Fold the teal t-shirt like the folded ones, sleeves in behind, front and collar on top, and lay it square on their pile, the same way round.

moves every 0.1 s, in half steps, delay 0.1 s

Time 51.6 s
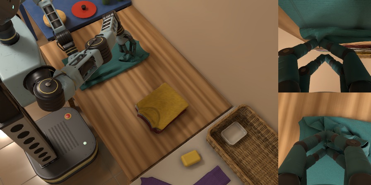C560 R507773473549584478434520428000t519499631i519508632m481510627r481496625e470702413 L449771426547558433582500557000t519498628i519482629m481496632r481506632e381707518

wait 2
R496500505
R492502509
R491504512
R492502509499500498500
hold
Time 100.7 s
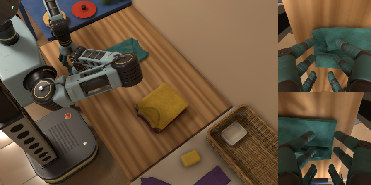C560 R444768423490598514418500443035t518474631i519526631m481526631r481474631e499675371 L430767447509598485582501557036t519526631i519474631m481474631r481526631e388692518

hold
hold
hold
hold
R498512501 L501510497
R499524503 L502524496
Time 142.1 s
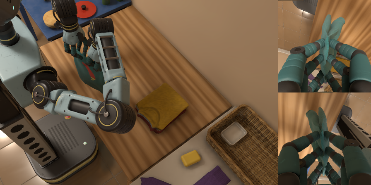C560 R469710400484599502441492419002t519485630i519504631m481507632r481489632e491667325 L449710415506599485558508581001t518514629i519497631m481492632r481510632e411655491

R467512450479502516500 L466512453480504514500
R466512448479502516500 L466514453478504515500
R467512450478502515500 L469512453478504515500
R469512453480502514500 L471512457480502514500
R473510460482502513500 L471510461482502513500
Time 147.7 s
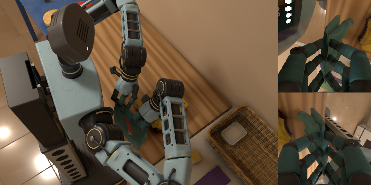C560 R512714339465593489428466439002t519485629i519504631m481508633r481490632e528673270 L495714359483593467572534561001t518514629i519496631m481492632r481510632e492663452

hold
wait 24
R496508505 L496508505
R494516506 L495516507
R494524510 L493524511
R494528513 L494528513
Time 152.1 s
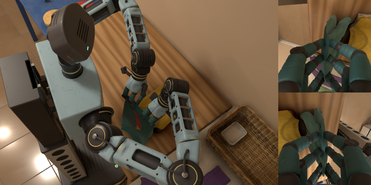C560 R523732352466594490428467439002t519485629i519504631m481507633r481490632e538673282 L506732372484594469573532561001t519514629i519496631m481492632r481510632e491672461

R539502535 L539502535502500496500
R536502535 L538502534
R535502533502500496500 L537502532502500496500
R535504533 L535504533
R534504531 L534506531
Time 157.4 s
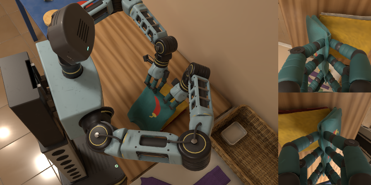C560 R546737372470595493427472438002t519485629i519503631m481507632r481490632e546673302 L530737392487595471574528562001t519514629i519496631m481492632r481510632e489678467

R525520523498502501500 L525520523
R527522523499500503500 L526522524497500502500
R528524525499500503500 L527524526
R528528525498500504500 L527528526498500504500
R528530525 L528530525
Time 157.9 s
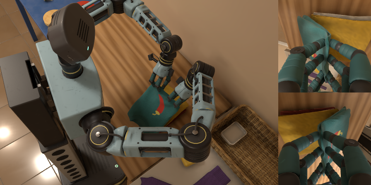C560 R552741377467594491427469439002t519485629i519504631m481507632r481490632e548676309 L535741397486594469573531561001t519514629i519496631m481492632r481510632e489682467

R526532524497500502500 L528532525498500504500
R526532524497500502500 L527534523497500502500
R526534524497500502500 L526536524495500503500
R526536524497500502500 L525538523496500505500
R525538523498500504500 L525538523
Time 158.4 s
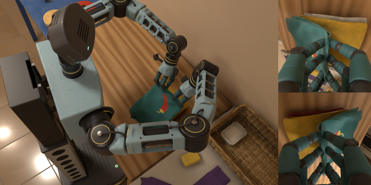C560 R558748382465593489428466440002t519485629i519504631m481507633r481490632e549680318 L541748401483593467572534560001t519514629i519496631m481492632r481510632e490687466

R524538521498500504500 L524538521498500504500
R525536520498502504500 L524536521497500502500
R523536519497502502500 L524536521495500503500
R523534519497500502500 L524532521496500505500
R521532520497500502500 L521532520
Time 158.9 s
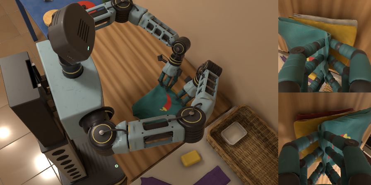C560 R563755386462591487429462441002t519485629i519504631m481508633r481490632e549686328 L547756406480591465571538559001t519514629i519496631m481492632r481510632e492692464

R520530519496500505500 L520528519498500504500
R520526519 L519526517498500504500
R519524517497500502500 L519524517497500502500
R518522515497500502500 L516522516497500502500
R514518513 L512520514497500502500
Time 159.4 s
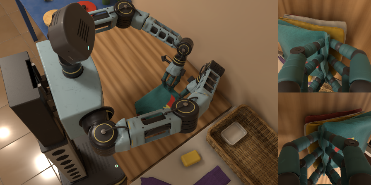C560 R568761390459590484430458442002t519486629i519504631m481508633r481490632e547693338 L551761410477590463570542558001t519514629i519496631m481492632r481510632e494697460

R507514508498500501500
L506510506
R501508502
hold
hold
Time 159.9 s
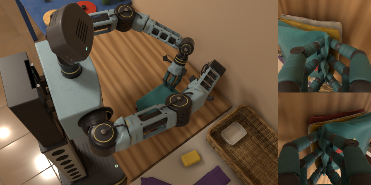C560 R569763392458589483431456443002t519486629i519504631m481508633r481490632e544696345 L553763411476589461569544557002t519514629i519496631m481492632r481510632e496699457

R500506500
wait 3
R500502500502500499500 L500502500502500499500
R500500500503500498500 L501498502503500498500
R503498501505500497500 L504496502504500495500
R504496502507500496500 L505496504506500494500
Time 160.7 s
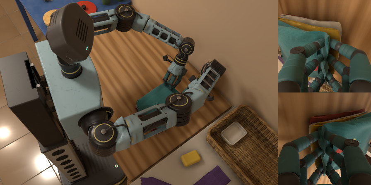C560 R570763392458589483430457443002t519486629i519504631m481508633r481490632e544696345 L553763412476589462569544558002t519514629i519496631m481492632r481510632e496698457

R505498504506500494500 L506498506506498494500
R506500506506500494500 L508500507506498494500
R508502507506500494500 L509502508506500494500
R508504507 L509502508503500494500
hold
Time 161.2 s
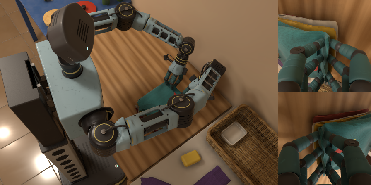C560 R571763393461591486429461441002t519486629i519504631m481508633r481490632e545695343 L555763413479591465570539559002t519514629i519496631m481492632r481510632e496697458

R504504502
L501504502502500499500
hold
hold
hold
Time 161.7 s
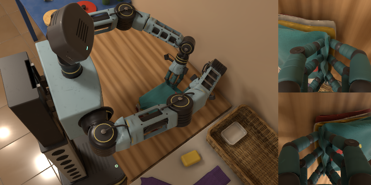C560 R572763394462592487429462441002t519485629i519504631m481508633r481490632e544695344 L555763413480592466571538560002t519514629i519496631m481492632r481510632e496697457

R500502500502500496500t500523488i500466473m500462470r500538472 L499502503502500499500t500478489i500534473m500537472r500460471
R501502502t500513495i500482487m500478485r500523486 L500502504502500496500t500488495i500518487m500522486r500476485
R501500502504500495500t500499500i500506498m500502496r500500497 L502502503504500495500t500501501i500494498m500498497r500500497
R502500503506498494500t500494501i500516500m500513498r500489499 L502500503503500494500t500507502i500484500m500488499r500511499
R501498502507498492500t500492502i500517501m500513499r500488500 L502498503503500494500t500508502i500483501m500487500r500512499
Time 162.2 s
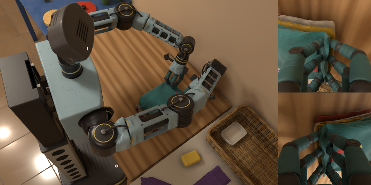C560 R572763394463592488428463441005t519486629i519507630m481510632r481489631e545695343 L556763414481592467571536560004t518514629i519493630m481491631r481511632e496696458

R499496503t500493502i500515501m500513500r500488501 L501496502505500493500t500507501i500485501m500487500r500511500
R498494501506500494500t500498501m500505501r500496501 L499496503t500502500i500492500m500495500r500504500
R498496501504500495500i500502500m500500501 L499496503504500495500i500499500m500499500
R504496502506500494500i500498500 L503496505504500495500i500502500r500499500
R508498507505500493500i500497500r500501500 L507498508505500493500m500501500
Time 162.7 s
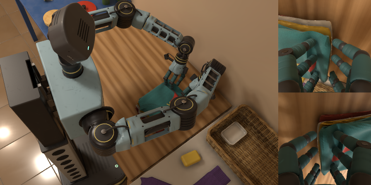C560 R573762395467594491427469439030t519478631i519524631m481523631r481478631e546693340 L557763415485594469573532561029t518522631i519476631m481478631r481522631e495695459

R512498509508500491500m500499500 L511498512507500492500i500502500m500501500
R514498513508500491500 L514498513510500490500
R515498514509500488500i500499500 L518498515509502488500
R519498517511500487500 L518498515511502487500
R519494517513500486500 L520496519513500486500
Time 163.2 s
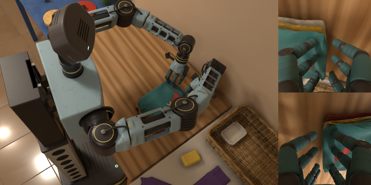C560 R576762397473596495426476437027t519478631i519522631m481521631r481478631e547692339 L559762417490596474574524562026t518521631i519479631m481479631r481521631e495694459

R520490519513500486500 L520490519513500486500
R519478517513500486500i500499500 L520478519512500484500
R515468514512500484500 L518468515512500484500
R509460508511502487500 L509460508511500487500
R500456500509502488500 L501456502510500490500
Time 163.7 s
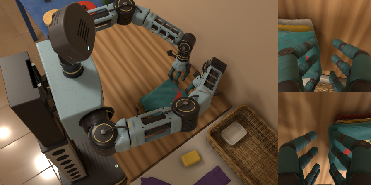C560 R581760401482598503424488436027t519478631i519522631m481521631r481478631e547690337 L564760421500598482576512563026t518521631i519479631m481479631r481521631e494691460

R492454493508500491500 L493454495507500492500
R487454489508500493500e505464465 L486454492505500493500
R483454487506500494500 L481454488505500493500
R479456484504500495500 L479456484
R476458482504500495500 L478458482504500495500
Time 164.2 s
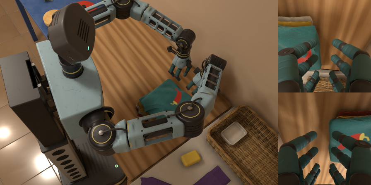C560 R580751400489599509423498436026t519478631i519521631m481521631r481478631e548682329 L563751420506599487577503564026t518521631i519479631m481479631r481521631e493685463

R476462479 L476462482e491470505
R481468472 L470468487503500498500
R484474465500500500500 L462474494
R486478452499500498500 L451478498
R488478442 L440478500501500502500
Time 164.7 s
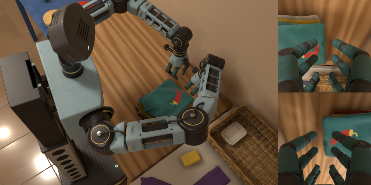C560 R576744396492599511423501436026t519478631i519521631m481521631r481478631e549677321 L559744417509599490577500564026t518521631i519479631m481479631r481521631e490678465

R487474434 L431476501
R487472429497500499500 L427472501502500503500
R487472425 L425472502
R487472425 L425472502502500503500
R488474426497500499500 L427472501502500503500
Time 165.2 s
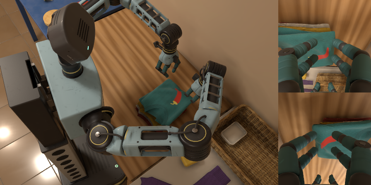C560 R574739383493599511423502436026t519478631i519521631m481521631r481478631e547673307 L546739417509599491577499564026t518521631i519479631m481479631r481521631e483674472

R486474432 L431474501
R488478440496500500500 L438476501502500503500
R491480448 L447480500
R494486466 L464486502
hold
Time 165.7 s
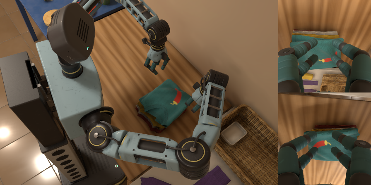C560 R572734370494599510423502436026t519478631i519521631m481521631r481478631e544672295 L533734418508599492577499564026t518521631i519479631m481479631r481521631e476671477

hold
hold
R497500499 L497500499
hold
R494500501t500489500i500512500m500512500r500489500 L498500497t500512500i500487500m500488500r500512500
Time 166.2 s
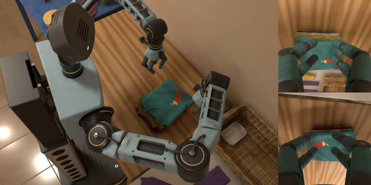C560 R572733368494599509423501436026t519478631i519521631m481521631r481478631e543672293 L531733418507599492577500564026t518521631i519479631m481479631r481521631e475671478

R489500504t500477500i500523500m500523500r500477500 L499502491t500524500i500475500m500476500r500524500
R483502507t500469500i500532500m500532500r500469500 L503502485t500531500i500468500m500468500r500532500
R480504509m500524499r500476499 L504504479r500524500
R475506510 L505506476
R474508511 L503508473
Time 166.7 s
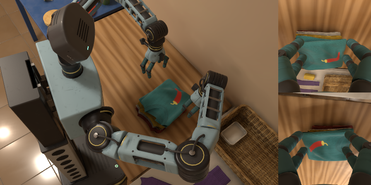C560 R570734368494599509423501436085t519449632i519549632m481549632r481451632e543672294 L531734416507599492577500564085t518552632i519450632m481450632r481550632e476670476

R472510512 L503510473
R472510512 L505512472
R470512513 L505514472
R470514513 L505514472
R470516513 L504516470
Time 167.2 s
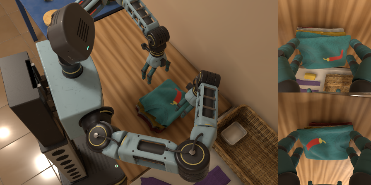C560 R565736371494599508423501436093t519445632i519555631m481554631r481446631e543672294 L533736410507599492577500564094t518555631i519445631m481445631r481555631e481671473

R470518513e503496512 L504516470
R472518512 L505518472
R473518513 L504520475
R475520510 L503522477e519504480
R475520510 L500522477
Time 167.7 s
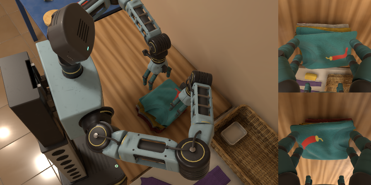C560 R560740373494599508423501436093t519445632i519555631m481554631r481445631e544672295 L534740405507599492577500564094t518555631i519445631m481445631r481555631e485672469

R477522509 L501522478
R479522508 L501522478
R481524507 L502524483
R482526506 L500524484
R484526505 L501526486
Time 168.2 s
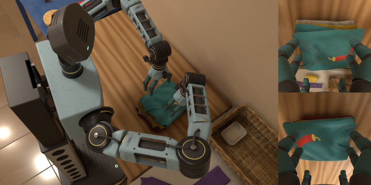C560 R556744375494599509423501436094t519445632i519555631m481554631r481445631e545673297 L535744400507599492577500564094t518555631i519445631m481445631r481555631e488673466

R484526505 L499526487
R487524505 L500526488
R489524504 L499524491
R489522504 L498522492
R490520503 L499520494
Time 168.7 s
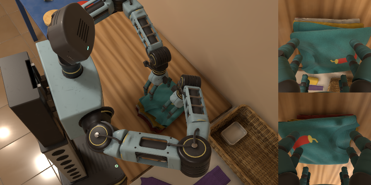C560 R554750376493599508423500436094t519445632i519555631m481554631r481445631e545674298 L535750397507599492577500564094t518555631i519445631m481445631r481555631e490676463

R492514502 L497514495
L498508497
R496504500
hold
hold
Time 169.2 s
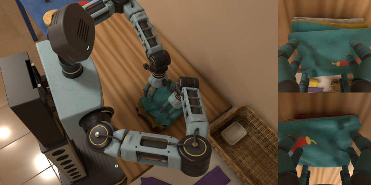C560 R552753376494599509423501436094t519445632i519555631m481554631r481445631e546675299 L535753396507599492577500564094t518555631i519445631m481445631r481555631e491677462

hold
L498500501
R497502499 L498502501
R497504499 L498506501
R498508501 L497508502
R498510501497500499500 L497510502
R498512501 L497512502
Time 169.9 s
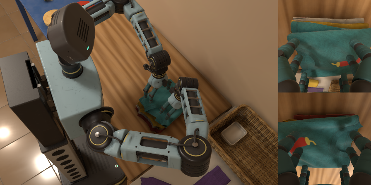C560 R552753376493599509423500436094t519445632i519555631m481554631r481445631e546676299 L535753396507599492577500564094t518555631i519445631m481445631r481555631e492678462

R498512501 L498514501
R498512501 L498514501
R498514501 L497514499
R497514499 L497514499
R497514499 L497514499
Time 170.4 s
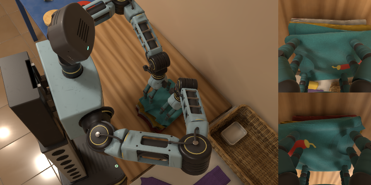C560 R553756376494600507423500436094t519445632i519555631m481554631r481445631e547677300 L535756397507599492577500564094t518555631i519445631m481445631r481555631e492679462

R497514499 L498514501
R498514501 L498514501
R498514501 L498514501
R498514501 L498514501
R497514499 L498514501
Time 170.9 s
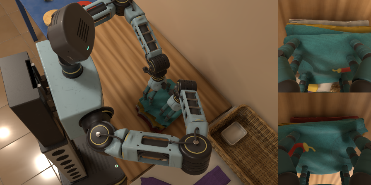C560 R553759376494600507423500436094t519445632i519555631m481554631r481445631e547678301 L535759397507599492577500564094t518555631i519445631m481445631r481555631e492680462

R497514499 L498516501500502500500
R497514499 L498516501
R498514501 L498516501
R498514501t500500499 L498514501
R498516501 L497516502
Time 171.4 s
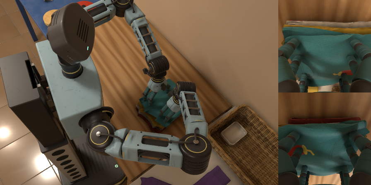C560 R552762376494600507423500436093t518445632i519555631m481554631r481445631e547679301 L536762397507599492577500564094t518555631i519445631m481445631r481555631e493682462

R500496500 L498498501
R500494500 L498496501
hold
Lt501500500
hold
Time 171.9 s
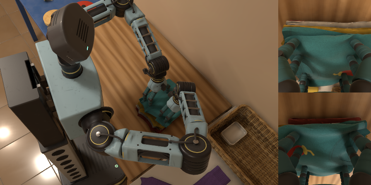C560 R553762376494600507423500436094t518445631i519555631m481555631r481445631e547680301 L536762397507599492577500564094t518555631i519445631m481445631r481555631e493682462

Rt500499501
R498494501 L497494499i500501501
R498482501 L496484500r500500499
R500468500 L496470500
R499458498 L497458502500498500500
R499450498501498502500 L495450503t499500500
